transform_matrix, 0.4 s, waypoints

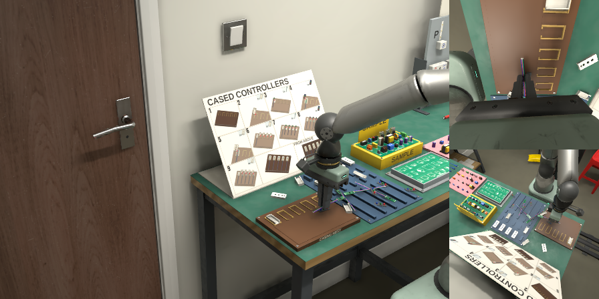R 370 199 43, 1 -1 -100, 99 11 1, 5. Camera -548 1130 857, 74 -50 -45, -56 -83 -2
matrix: -0.111 0.994 0.015 0.370 0.994 0.112 -0.007 0.199 -0.008 0.014 -1.000 0.043; gripper: 0.005

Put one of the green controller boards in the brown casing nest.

matrix: -0.801 0.599 0.015 0.360 0.599 0.801 -0.001 0.272 -0.012 0.008 -1.000 0.047; gripper: 0.000
